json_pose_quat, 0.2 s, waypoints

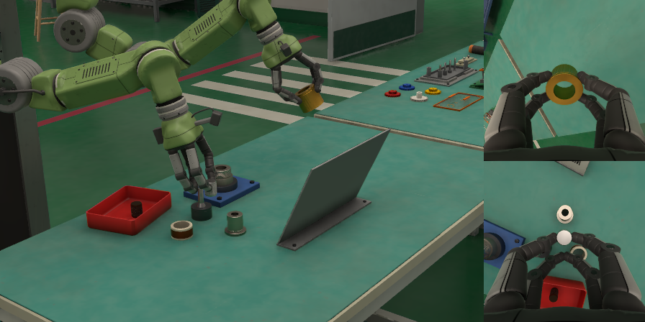R 583 22 98, 28 12 -95, 43 -90 1, 16, tips 18 -16 145, 18 17 145, -18 4 146, -18 -5 146. L 546 452 176, 44 23 -87, -56 -69 -47, 36, tips 19 26 145, 18 -26 146, -18 -26 146, -18 26 146. Base. Camera 1563 -1090 700, -58 74 -35, 79 61 -3
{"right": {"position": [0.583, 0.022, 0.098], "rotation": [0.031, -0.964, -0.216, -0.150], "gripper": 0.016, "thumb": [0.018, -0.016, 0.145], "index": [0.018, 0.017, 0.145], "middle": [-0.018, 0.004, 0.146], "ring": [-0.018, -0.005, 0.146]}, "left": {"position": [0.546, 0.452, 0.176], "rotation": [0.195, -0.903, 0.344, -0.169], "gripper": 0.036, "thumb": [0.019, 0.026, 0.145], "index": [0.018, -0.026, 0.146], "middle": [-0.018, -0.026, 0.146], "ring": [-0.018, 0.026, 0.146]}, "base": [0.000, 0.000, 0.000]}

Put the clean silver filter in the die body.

{"right": {"position": [0.552, 0.070, 0.107], "rotation": [0.039, -0.953, -0.261, -0.146], "gripper": 0.002, "thumb": [0.018, 0.014, 0.127], "index": [0.018, -0.026, 0.118], "middle": [-0.018, -0.039, 0.110], "ring": [-0.018, 0.037, 0.110]}, "left": {"position": [0.546, 0.452, 0.177], "rotation": [0.195, -0.903, 0.344, -0.170], "gripper": 0.021, "thumb": [0.017, -0.006, 0.131], "index": [0.027, 0.019, 0.121], "middle": [-0.009, 0.019, 0.121], "ring": [-0.009, -0.019, 0.121]}}
